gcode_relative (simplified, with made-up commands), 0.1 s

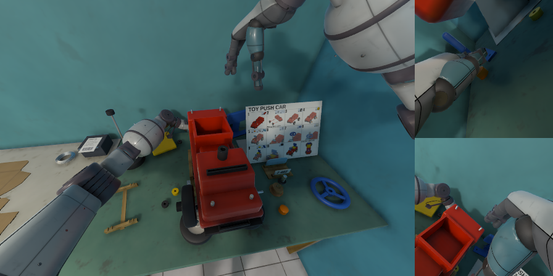R 617 -176 1283, -1 0 -100, 97 26 -1, 119, tips 21 -14 152, 30 130 154, 6 130 155. L 922 -53 812, 26 -30 -92, 0 95 -31, 35, tips 72 -128 92, 37 -178 120, 6 -190 126. Base. Head -9 41. Camera 215 -12 1412, 74 -11 -66, -15 -99 0

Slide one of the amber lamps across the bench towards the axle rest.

T2 G91 G1 X-2.4 Y-3.6 Z-8.9 A-0.1 B-0.5 C0.0 S35.0
